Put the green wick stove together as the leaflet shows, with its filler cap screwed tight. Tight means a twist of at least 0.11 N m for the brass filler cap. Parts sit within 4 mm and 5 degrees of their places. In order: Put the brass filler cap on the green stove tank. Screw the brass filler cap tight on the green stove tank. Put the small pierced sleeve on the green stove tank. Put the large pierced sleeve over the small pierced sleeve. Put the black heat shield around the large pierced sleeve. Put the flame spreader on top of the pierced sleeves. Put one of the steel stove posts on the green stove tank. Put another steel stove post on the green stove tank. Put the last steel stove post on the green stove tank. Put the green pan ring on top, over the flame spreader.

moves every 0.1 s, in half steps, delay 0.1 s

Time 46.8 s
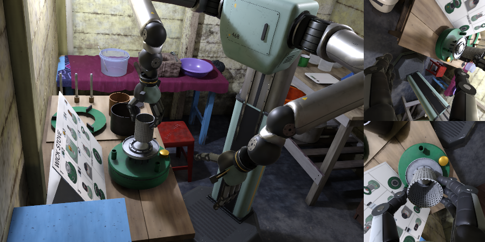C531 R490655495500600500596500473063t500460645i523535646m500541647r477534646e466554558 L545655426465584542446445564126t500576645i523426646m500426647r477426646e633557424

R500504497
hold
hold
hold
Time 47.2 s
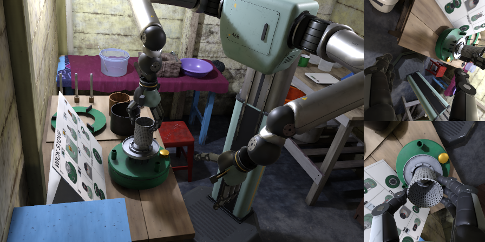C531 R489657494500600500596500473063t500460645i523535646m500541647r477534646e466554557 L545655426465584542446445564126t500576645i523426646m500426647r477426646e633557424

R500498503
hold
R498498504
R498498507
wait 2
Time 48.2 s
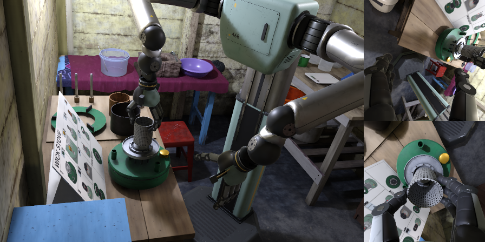C531 R489659494500600500596500473063t500460645i523535646m500541647r477534646e466556557 L545655426465584542446445564126t500576645i523426646m500426647r477426646e633557424

R497522502500500500500
R500516503
R502512503
R501510504
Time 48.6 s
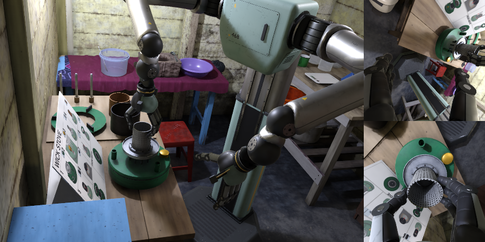C531 R488663494500600500596500473063t500460645i523535646m500541647r477534646e466558556 L545655426465584542446445564126t500576645i523426646m500426647r477426646e634557424

R500508503
R500504503
hold
hold
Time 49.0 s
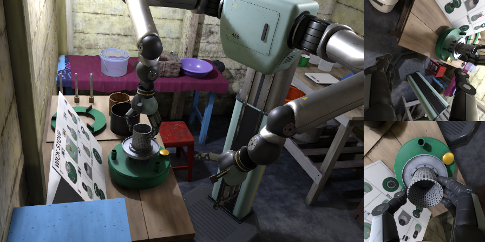C531 R488664494500600500596500473063t500460645i523535646m500541647r477534646e467558556 L545655426465584542446445564126t500576645i523426646m500426647r477426646e633557424

R501500504t500508499i500495499m500493499r500497499
R501498504t500500501i500499500m500500501r500500501
R501496504t500499500i500501500m500501500r500501500
R500494503i500501500m500501500r500501500
R500490503t500500499i500501500m500501500r500501500
R500486503t500499500i500502500m500501500r500502500
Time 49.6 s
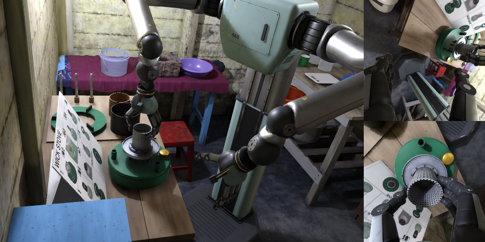C531 R488664494500600500596500473067t500458645i523537647m500543647r477535646e466558556 L545655426465584542446445564126t500576645i523426646m500426647r477426646e633557424

R501482504t500496500i500506500m500505500r500506500
R499476506t500491500i500511500m500508500r500511500
R496458514t500489500i500513500m500511500r500514500
R490446533t500488500i500513500m500511499r500514500
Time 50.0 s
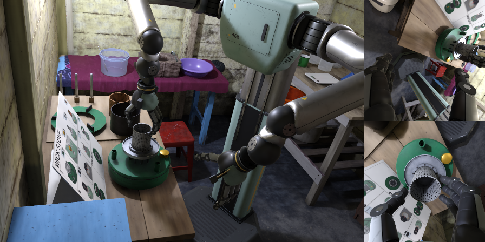C531 R488658495500600500596500473080t500452645i523546647m500550647r477544646e466555559 L545655426465584542446445564126t500576645i523426646m500426647r477426646e633557424

R479458567500498500500t500488500i500512500m500512499r500513500
R467478600500496500500t500488500i500512500m500512500r500513500e472482591
R459496619500494500500t500488500i500511500m500511500r500512500e473492608
R456508629500492500500e479502619
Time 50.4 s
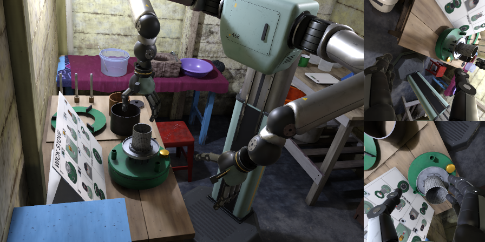C531 R481652514500600500597500475107t500439645i523560647m500564647r477560647e460550578 L545655426465584542446445564126t500576645i523426646m500426647r477426646e633557424

R456518631503492500500t500495500m500502500e487510620
R456522629503494500500m500499500e495516626
R458526627500494500500m500497500e506522630
R458528627500492500500e517522629
